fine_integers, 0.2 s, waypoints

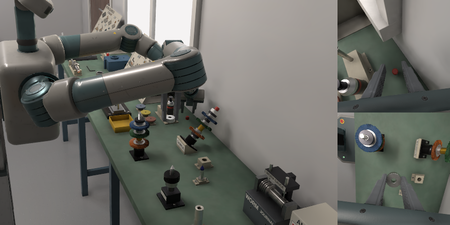R 530 -115 1061, 0 0 -100, 100 -4 0, 36. L 773 237 899, 24 55 -80, 92 -39 0, 42. Base. Camera -14 -1385 1730, 35 83 -43, 93 -37 5
53026,-11532,106065,22619,21761,65,3620,77296,23706,89910,-22403,-14823,-7500,4195,0,0,0

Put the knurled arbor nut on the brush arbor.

49052,-7264,107077,20334,23928,63,2623,77298,23707,89904,-22413,-14826,-7496,4195,-4,2,3
